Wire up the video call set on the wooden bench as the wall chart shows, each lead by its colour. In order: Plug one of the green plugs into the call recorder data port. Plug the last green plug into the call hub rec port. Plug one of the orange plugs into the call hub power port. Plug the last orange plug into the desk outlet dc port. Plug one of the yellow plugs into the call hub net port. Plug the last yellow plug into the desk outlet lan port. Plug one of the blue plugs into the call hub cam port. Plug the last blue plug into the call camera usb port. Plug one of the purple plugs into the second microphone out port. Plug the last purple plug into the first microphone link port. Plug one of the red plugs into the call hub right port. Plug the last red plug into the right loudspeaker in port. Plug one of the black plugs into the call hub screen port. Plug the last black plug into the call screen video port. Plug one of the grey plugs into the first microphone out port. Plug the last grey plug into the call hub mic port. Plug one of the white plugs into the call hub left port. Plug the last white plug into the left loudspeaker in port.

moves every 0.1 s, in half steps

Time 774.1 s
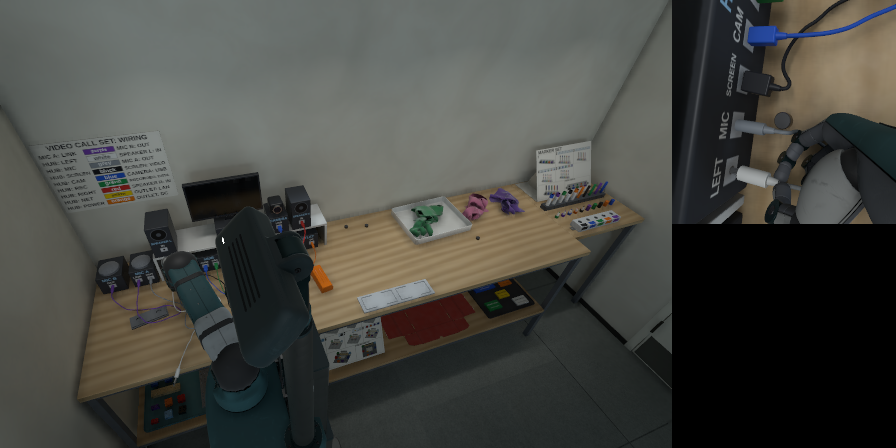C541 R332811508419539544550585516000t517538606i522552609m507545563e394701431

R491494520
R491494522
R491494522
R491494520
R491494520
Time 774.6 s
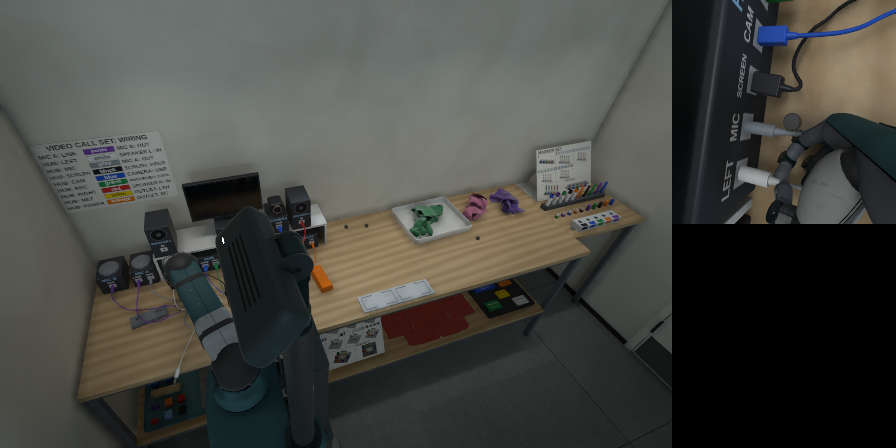C541 R331811511420539545550585516000t516538605i522553609m507545562e394703431

R493494519
R491492520
R489492522502500502500
R489492522
R500502502500500500500
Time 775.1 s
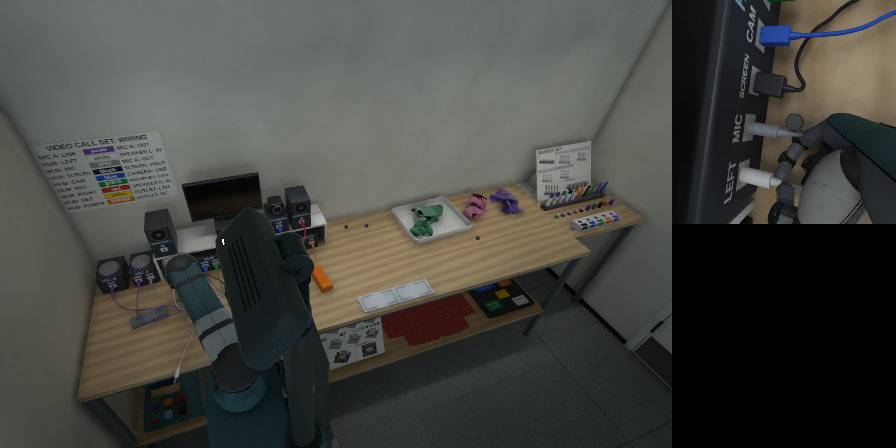C541 R331811511420539545550585516000t515538604i522553609m507545562e394704432

hold
hold
hold
hold
hold
R496492501
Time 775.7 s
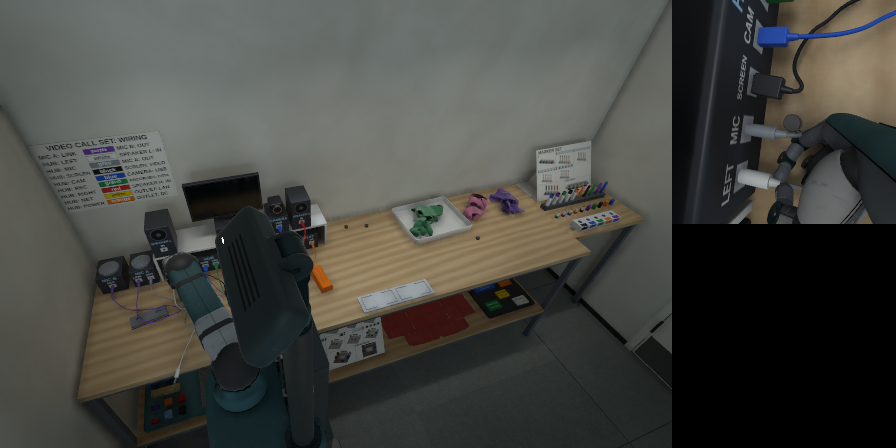C541 R332812511420540545551585516000t515538605i522552609m507545562e394703432

R496486499502498502500t503503499i498496495m500499503
Rt503495501i497506498m500498507
Rt501489502i496514499m500499507
Rt501488501i498515499m500499508
R499498496t500491501i498512499m499500506
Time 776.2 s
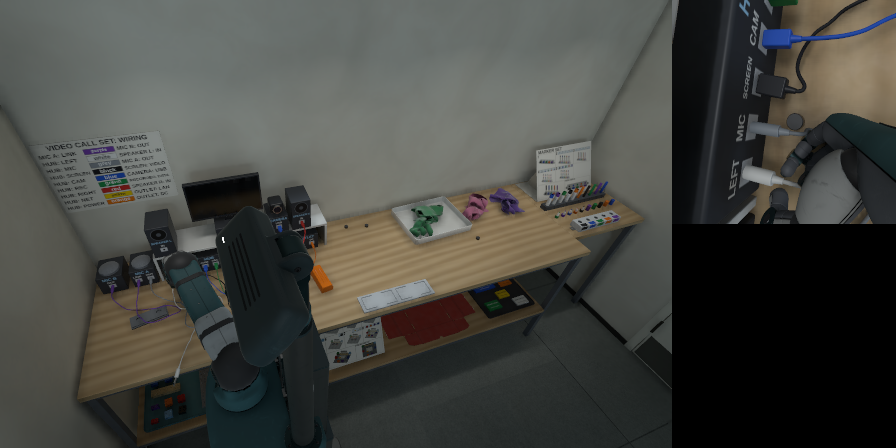C541 R331810511419539545550585517010t517529606i518565608m507543570e394702431

R508490485t500496500i499505499
R516478473
R523464462496500499500
R525452452491498493500
R529444437486498490500i499499500
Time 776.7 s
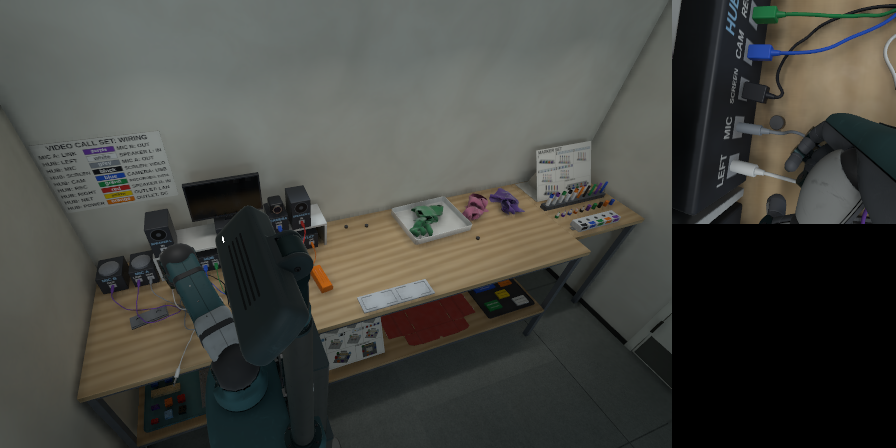C541 R335804505420540544551585515016t517525606i517570607m506543574e395689429

R533438424479498485500i500499500
R535444414473496480500
R534456406470496476500
R532466402466494473500
R529472398463492471500
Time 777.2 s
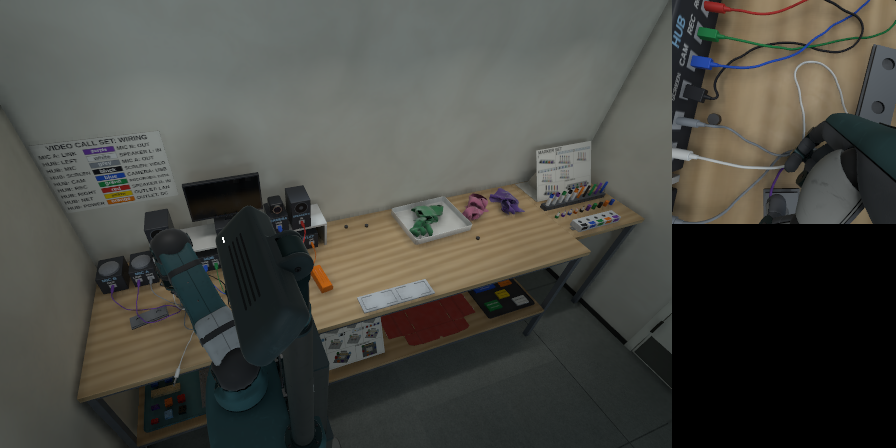C541 R345791480428563528566575498016t517525606i517569607m506543574e398667419

R529478398463492469500
R529482398463492467500
R527488401465492467500
R527494401464490465500
R529506400464488463500
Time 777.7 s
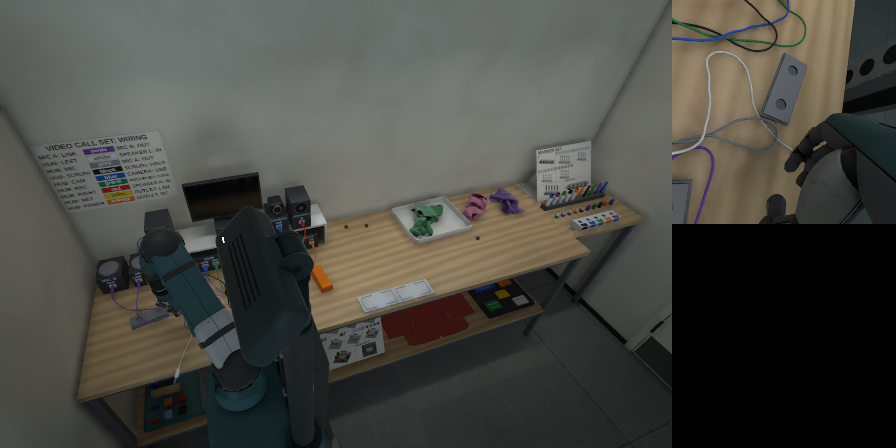C541 R353787455446584503583554484016t517525606i517569607m506543574e397661412

R529516400464488461500
R530524404464488461500
R530530406466486461500
R528536407468486460500
R527540413472486464500
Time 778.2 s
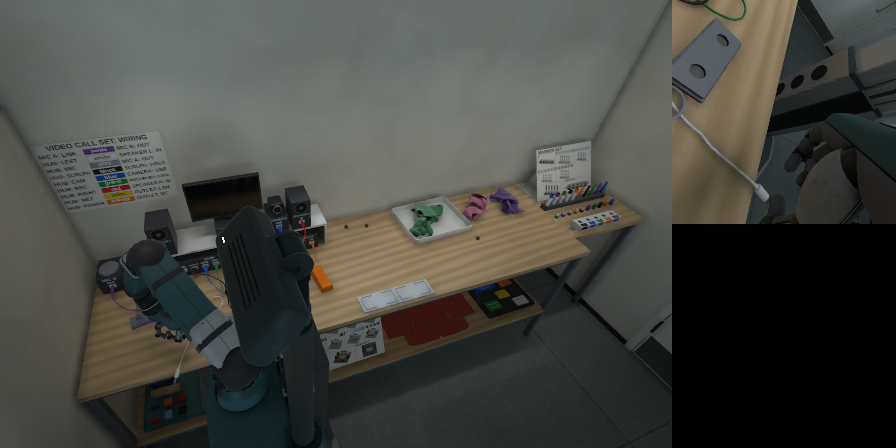C541 R363794425483593468598513483016t517525606i517569607m506543574e386670409

R521544436480488477500
R513542464490492489500
R508526485
R504510497
hold
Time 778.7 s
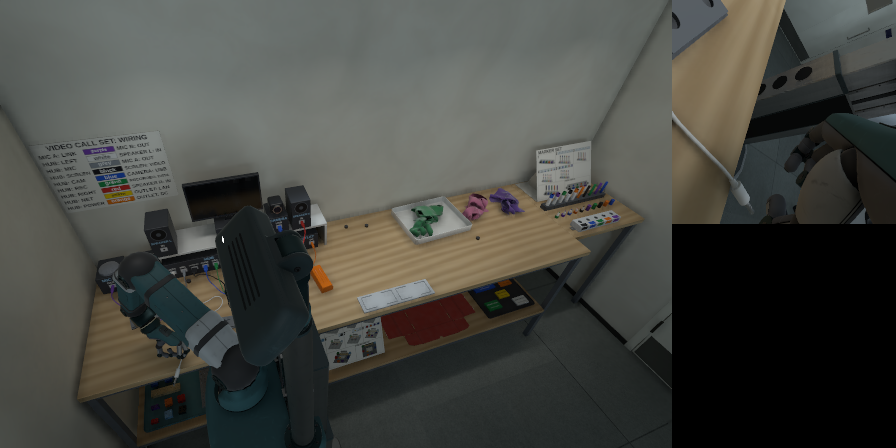C541 R367802415495591460599500489016t517525606i517569607m506543574e380678408

hold
R501524492500498500500
R504548483500496500500
R505558481500496500500
R504556483500496500500
